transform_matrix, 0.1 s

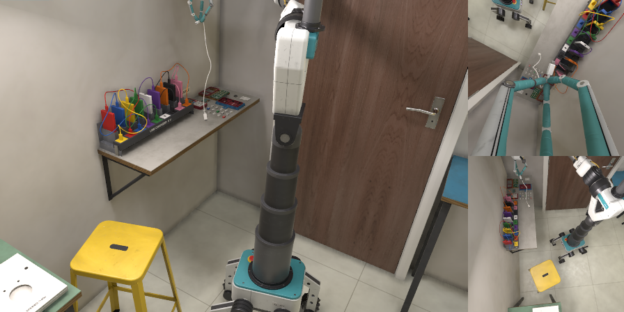R 478 -472 1332, 6 -2 -100, 95 -29 7, 4, tips 0 -6 200, 8 5 199, -7 5 200. Base. Camera -104 1242 1737, 20 -83 -52, -97 -25 4
matrix: 0.291 0.955 0.063 0.478 0.957 -0.290 -0.021 -0.472 -0.002 0.066 -0.998 1.332; gripper: 0.004; thumb: 0.000 -0.006 0.200; index: 0.008 0.005 0.199; middle: -0.007 0.005 0.200
base: 0.000 0.000 0.000

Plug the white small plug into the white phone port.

matrix: 0.290 0.955 0.065 0.486 0.957 -0.289 -0.025 -0.485 -0.005 0.069 -0.998 1.319; gripper: 0.000; thumb: 0.000 0.000 0.198; index: 0.003 0.002 0.197; middle: 0.001 -0.001 0.197
base: 0.000 0.000 0.001
